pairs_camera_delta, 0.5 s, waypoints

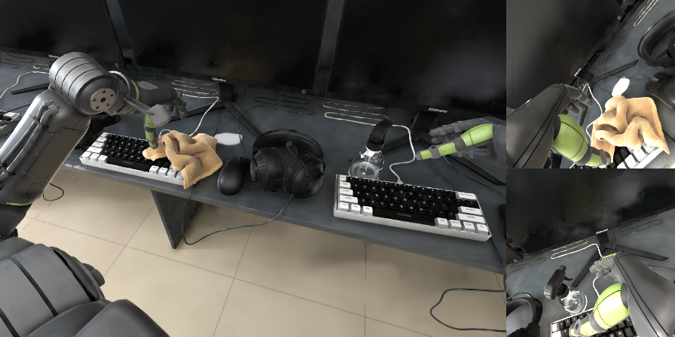R 331 -46 515, -64 15 75, 65 -41 64, 90, tips 15 -6 124, 21 99 125, 4 99 125, -13 100 122, -28 100 105. L -183 -89 598, -7 51 86, -45 75 -48, 80, tips 15 2 124, 21 -93 126, 4 -94 125, -12 -93 122, -27 -95 107. Camera 477, 0 -73 -69

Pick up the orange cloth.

R: position x=+0 y=+0 z=+0 grip=+1 thumb thumb_x=+0 thumb_y=+0 thumb_z=+0 index index_x=+0 index_y=+0 index_z=-1 middle middle_x=+0 middle_y=+0 middle_z=+0 ring ring_x=+0 ring_y=-1 ring_z=+0 little little_x=+0 little_y=+0 little_z=+0 | L: position x=-7 y=+38 z=+63 rotation rx=+0.0 ry=+0.0 rz=-0.1 grip=-5 thumb thumb_x=+0 thumb_y=-4 thumb_z=+1 index index_x=+0 index_y=+1 index_z=+0 middle middle_x=+0 middle_y=+2 middle_z=+0 ring ring_x=+0 ring_y=+1 ring_z=+0 little little_x=+0 little_y=+2 little_z=+1
